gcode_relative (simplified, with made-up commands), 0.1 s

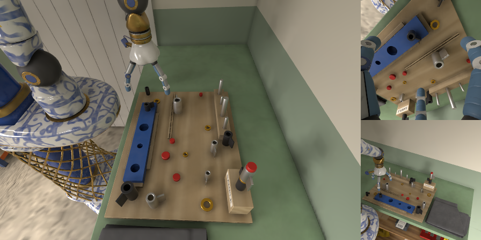R 391 31 1016, 0 0 -100, 93 38 0, 140, tips 0 -78 147, 67 39 147, -67 39 147. Base. Camera 532 -466 1402, -6 64 -76, 100 4 -4

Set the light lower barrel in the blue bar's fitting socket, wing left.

G91 G1 X-6.9 Y-1.7 Z-10.6 A0.0 B0.0 C1.3 S119.6
M100 (thumb) 0.0 1.3 1.1
M100 (index) -2.2 -1.6 0.3
M100 (middle) 2.7 -1.3 0.2
